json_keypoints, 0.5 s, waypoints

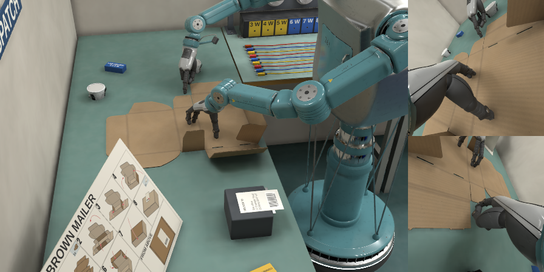R 532 -373 773, -5 -6 -100, 66 75 -8, 0, tips 33 78 94, 29 110 121, 6 40 64. L 558 -56 775, 1 -1 -100, -48 88 -2, 96, tips 15 9 123, 21 -106 124, 4 -110 125. Base. Camera 915 1273 1753, -21 -78 -59, -96 27 -1
{"right": {"points": [538.1, -365.5, 892.7, 525.6, -380.2, 773.8, 538.7, -365.2, 772.3], "thumb": [32.6, 77.9, 94.2], "index": [29.1, 110.0, 121.3], "middle": [5.6, 39.9, 63.8]}, "left": {"points": [556.5, -54.3, 895.1, 530.3, -4.9, 774.0, 586.0, -106.7, 776.1], "thumb": [15.0, 9.0, 123.1], "index": [21.5, -105.9, 123.9], "middle": [4.0, -110.0, 124.8]}, "base": [0.0, 0.0, 0.000]}

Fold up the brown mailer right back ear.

{"right": {"points": [541.4, -344.8, 891.5, 527.9, -360.3, 772.8, 541.0, -345.3, 771.1], "thumb": [34.4, 79.1, 94.1], "index": [28.6, 109.4, 121.9], "middle": [5.5, 39.9, 63.7]}, "left": {"points": [556.4, -51.9, 881.2, 529.9, -5.0, 761.3, 581.5, -98.9, 761.1], "thumb": [15.2, 6.8, 123.2], "index": [22.1, -105.4, 124.5], "middle": [4.0, -104.4, 126.0]}, "base": [-0.2, 0.5, 0.000]}
